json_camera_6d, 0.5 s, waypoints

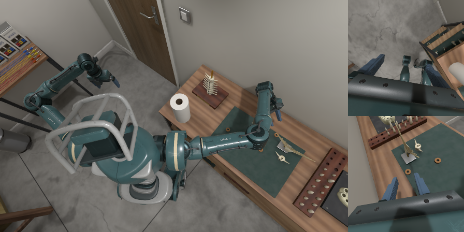R 553 30 915, 46 82 34, -86 51 -6, 43. L -381 -176 975, 14 36 92, 99 -1 -15, 110. Base. Camera 1032, -14 -36 -92
{"right": {"position": [0.553, 0.030, 0.915], "rotation": [0.222, 0.265, -0.938, -0.859, 0.509, -0.059], "gripper": 0.043}, "left": {"position": [-0.381, -0.176, 0.975], "rotation": [0.044, -0.932, 0.361, 0.989, -0.010, -0.149], "gripper": 0.110}, "base": [0.000, 0.000, 0.000]}

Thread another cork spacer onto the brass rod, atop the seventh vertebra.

{"right": {"position": [0.586, 0.085, 0.929], "rotation": [0.112, 0.322, -0.940, -0.936, 0.351, 0.008], "gripper": 0.043}, "left": {"position": [-0.381, -0.176, 0.975], "rotation": [0.044, -0.932, 0.361, 0.989, -0.010, -0.149], "gripper": 0.110}, "base": [0.000, 0.000, 0.000]}
